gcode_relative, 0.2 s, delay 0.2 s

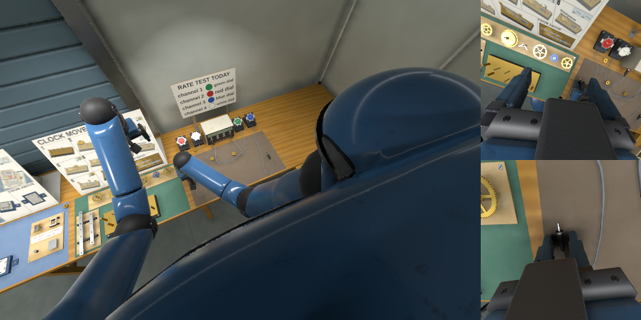R 537 -72 14, 17 -1 -98, -7 -100 0, 28. L 624 47 303, 28 0 -96, 0 -100 0, 94. Camera 83 -39 862, 39 -29 -87, -60 -80 0

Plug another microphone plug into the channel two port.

T1 G91 G1 X0.0 Y0.0 Z0.0 A0.0 B0.0 C0.0 S2.3
T2 G91 G1 X0.1 Y0.3 Z0.0
